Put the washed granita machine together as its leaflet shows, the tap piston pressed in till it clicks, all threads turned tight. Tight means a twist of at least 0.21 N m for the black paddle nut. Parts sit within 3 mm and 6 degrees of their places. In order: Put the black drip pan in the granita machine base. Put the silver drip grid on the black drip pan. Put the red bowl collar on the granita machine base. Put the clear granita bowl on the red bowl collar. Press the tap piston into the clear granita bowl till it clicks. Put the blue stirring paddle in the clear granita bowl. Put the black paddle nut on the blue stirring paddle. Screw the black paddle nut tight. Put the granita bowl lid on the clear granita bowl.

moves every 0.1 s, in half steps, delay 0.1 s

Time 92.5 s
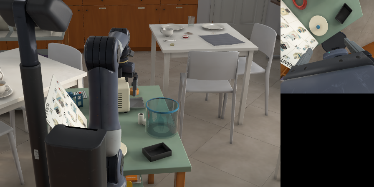C525 R477662585500600500598500481110e470590502

hold
R511506499500506500500
R528518499500516500460
R546538501500526500460
R558558503500532500460
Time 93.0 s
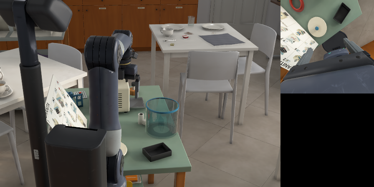C525 R481665585500600500596500473102e470590502

R565574501500538500460
R567580502501538498460
R567580502501538498460
R567580502500538500460
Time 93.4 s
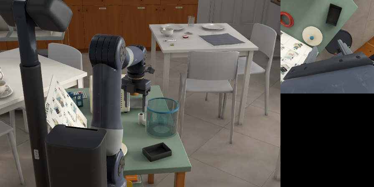C525 R495681586500600499585500448066e473591509

R565584501502536501464
R564586503503536499500
R563588502501536498500
R559588501501534498500
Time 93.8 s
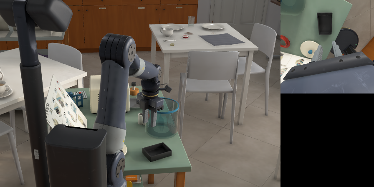C525 R509699586499600500567500426030e480594520

R552592501501530498500
R546592501501526498500
R535582501500518500500
R521566501500510500500
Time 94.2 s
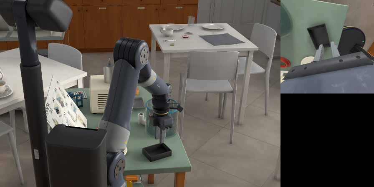C525 R520720587500600499550500413026e490600532

R509542499503506499500
R501518498
hold
R500498500
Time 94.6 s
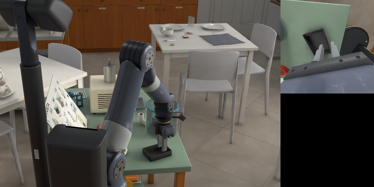C525 R522727587500600500546500411026e494605538

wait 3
R501498498
hold
hold
R500500500
R500512500
R501526498
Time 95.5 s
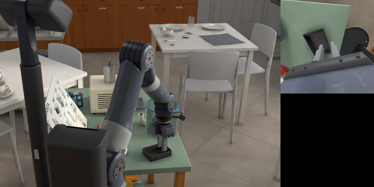C525 R522727587500600501547500411026e494605538

R501538498
R501540498
R501536498
R501526498500500500500
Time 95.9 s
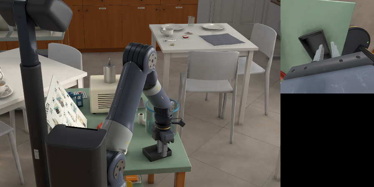C525 R522735587500600500547500411026e497608542

R499514497
R498504499
hold
R500500500500500500474
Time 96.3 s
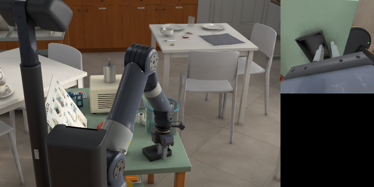C525 R522738587500600500547500411026e498610544

hold
R501498498
hold
hold
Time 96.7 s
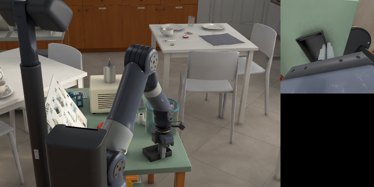C525 R522738587500600500547500411004e498610544

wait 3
R498472499500502500500
R494444498500504500500
R480422497500512500500
R465416499500520500500
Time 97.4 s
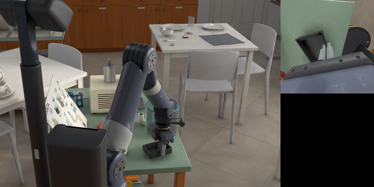C525 R521733587500600500545500411003e496607541

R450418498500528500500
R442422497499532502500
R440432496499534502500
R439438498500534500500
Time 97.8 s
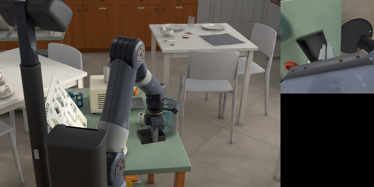C525 R511715586500600500527500404003e486598530

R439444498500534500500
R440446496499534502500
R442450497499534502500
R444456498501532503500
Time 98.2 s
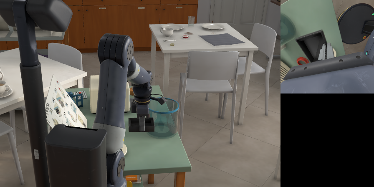C525 R498702586501600500501500400003e477594521

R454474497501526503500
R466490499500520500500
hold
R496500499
